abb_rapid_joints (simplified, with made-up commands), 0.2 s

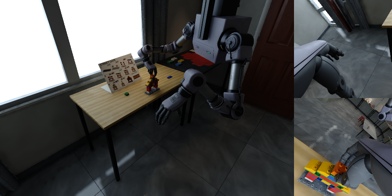R joints -4 52 114 91 -105 -91, 309 -375 170, -1 1 -100, -50 87 1, 25, tips 17 27 124, 22 67 125, 5 66 125, -12 43 56, -28 40 51. L joints 8 26 131 23 -99 17, 460 339 288, 0 0 -100, -100 0 0, 96, tips 15 12 123, 26 -105 124, 5 -106 125, -16 -106 122, -40 -102 103. Torso joints 534. Base. Camera 725 876 789, -23 -80 -55, -96 29 -1
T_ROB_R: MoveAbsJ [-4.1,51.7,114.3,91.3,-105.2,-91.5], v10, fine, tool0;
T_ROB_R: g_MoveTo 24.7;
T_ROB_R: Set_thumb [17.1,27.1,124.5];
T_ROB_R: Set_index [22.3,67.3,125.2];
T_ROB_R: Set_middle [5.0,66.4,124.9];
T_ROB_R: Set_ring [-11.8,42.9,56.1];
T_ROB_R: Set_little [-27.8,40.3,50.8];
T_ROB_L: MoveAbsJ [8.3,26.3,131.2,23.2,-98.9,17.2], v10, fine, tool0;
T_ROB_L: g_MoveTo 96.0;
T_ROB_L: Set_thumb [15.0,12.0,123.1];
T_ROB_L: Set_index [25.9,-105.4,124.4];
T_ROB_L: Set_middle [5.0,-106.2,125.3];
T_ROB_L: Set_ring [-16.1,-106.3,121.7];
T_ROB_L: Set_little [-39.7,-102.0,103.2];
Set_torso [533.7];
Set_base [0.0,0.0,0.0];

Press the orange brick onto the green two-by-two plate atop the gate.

T_ROB_R: MoveAbsJ [-4.6,50.7,114.0,90.2,-105.3,-92.0], v30, fine, tool0;
T_ROB_R: g_MoveTo 10.1;
T_ROB_R: Set_thumb [22.4,70.5,103.2];
T_ROB_R: Set_index [20.3,42.7,116.1];
T_ROB_R: Set_middle [5.0,43.7,114.2];
T_ROB_R: Set_ring [-11.7,43.0,56.1];
T_ROB_R: Set_little [-27.6,40.4,50.8];
T_ROB_L: MoveAbsJ [8.1,26.8,131.3,23.5,-98.9,17.5], v10, fine, tool0;
Set_base [0.1,0.0,0.0];
